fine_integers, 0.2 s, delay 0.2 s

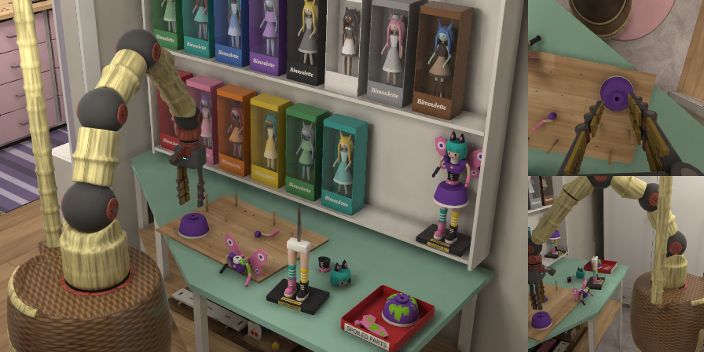R 453 442 908, 0 0 -100, -57 82 0, 46. Base. Camera -323 -1654 2064, 40 81 -44, 90 -44 -1
45267,44189,90850,9326,-29964,52,4640,0,0,0

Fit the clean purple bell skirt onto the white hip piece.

45621,44652,89634,9325,-29961,58,4641,-1,-2,-1
